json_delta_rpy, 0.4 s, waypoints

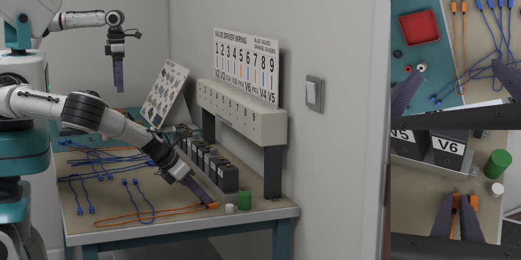R 576 -248 18, 63 12 -76, 20 -98 0, 13. L 392 437 247, 0 0 -100, 0 -100 0, 128. Base. Camera 220 -1800 626, 20 95 -24, 98 -21 -2

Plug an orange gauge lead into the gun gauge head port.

{"right": {"position": {"x": -2.5, "y": 0.2, "z": 18.5}, "rotation": {"roll": 0.0, "pitch": 0.0, "yaw": -0.2}, "grip": 0.00}}
